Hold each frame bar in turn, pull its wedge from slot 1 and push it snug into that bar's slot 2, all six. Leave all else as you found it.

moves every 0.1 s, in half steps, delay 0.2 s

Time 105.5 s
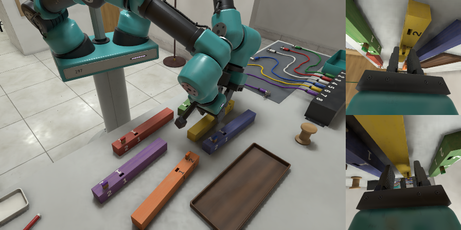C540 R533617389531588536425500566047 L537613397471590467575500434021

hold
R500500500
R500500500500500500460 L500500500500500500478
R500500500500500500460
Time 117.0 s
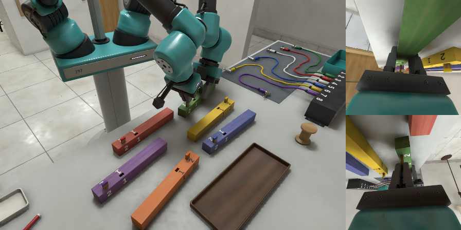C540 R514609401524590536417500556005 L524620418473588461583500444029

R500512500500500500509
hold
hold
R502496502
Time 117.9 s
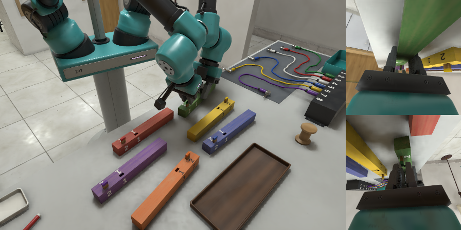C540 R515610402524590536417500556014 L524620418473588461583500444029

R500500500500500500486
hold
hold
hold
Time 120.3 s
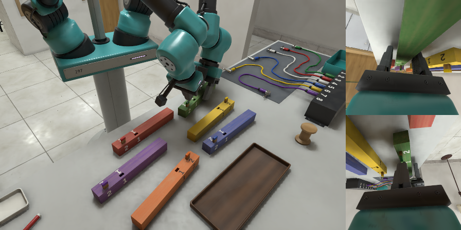C540 R516608403524590536417500556000 L524620418473588461583500444046

R481414471500500500540 L519416527500500500540
R475416463500500500540 L523416535500500500536
R473426459500500500540 L527426541
R475442463500500500540 L525442539
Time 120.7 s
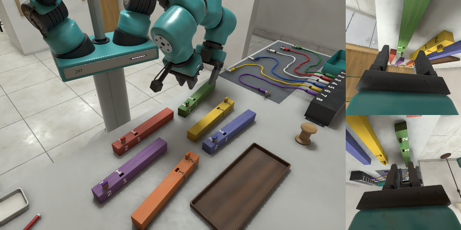C540 R513592399525590536417500556027 L526604422473588460583500444067

R479462469500500500540 L521462529
R487480482500500500540 L513480516
hold
L500500500
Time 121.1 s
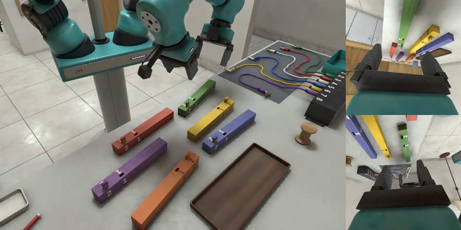C540 R508580392525590536417500556058 L531591429473588460583500444094

hold
hold
hold
hold
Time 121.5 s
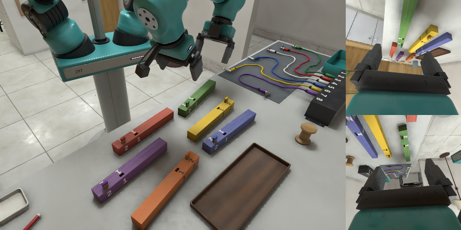C540 R507578390525590536417500556094 L532590431473588461583500444094

hold
hold
hold
hold
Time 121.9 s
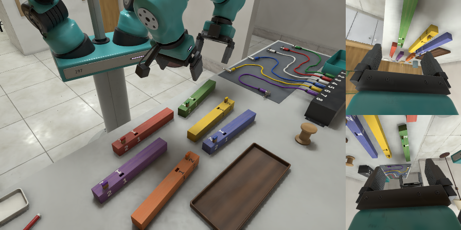C540 R507578390525590536417500556094 L532590431473588461583500444094

hold
hold
hold
hold
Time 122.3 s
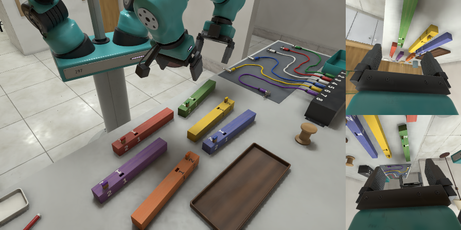C540 R507578390525590536417500556094 L532590431473588461583500444094

done
